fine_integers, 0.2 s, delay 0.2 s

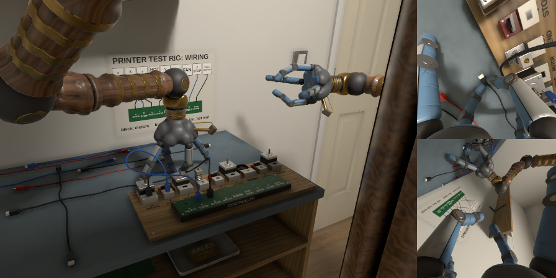R 582 -280 253, 33 94 0, 0 0 100, 23, tips 0 -21 179, 146 0 157, 0 21 179, -146 0 158. L 606 80 6, 1 0 -100, -96 -28 -1, 10, tips 0 14 179, 134 0 167, -1 -15 179, -133 0 168. Base. Camera -176 386 451, 82 -44 -37, -47 -88 1
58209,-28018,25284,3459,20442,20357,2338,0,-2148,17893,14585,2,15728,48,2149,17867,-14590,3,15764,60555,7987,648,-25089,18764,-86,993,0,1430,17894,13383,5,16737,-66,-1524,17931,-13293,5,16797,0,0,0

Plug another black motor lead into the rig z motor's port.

58194,-28004,25296,3456,20453,20346,2372,0,-2187,17876,14546,2,15788,49,2259,17861,-14651,3,15718,60585,7986,976,-25099,18770,-52,0,0,371,17323,12031,5,17568,-26,136,17034,-11987,5,17546,-1,11,3
